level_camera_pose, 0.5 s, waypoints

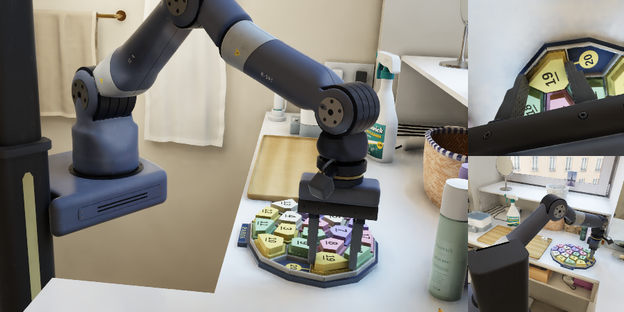R 161 379 745, 0 100 -1, -98 0 20, 48. Base. Camera 414, 1 29 96, 100 -4 0
R540595436500600499402500520048 B500500500

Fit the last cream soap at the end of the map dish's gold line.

R540595436500600499402500520063
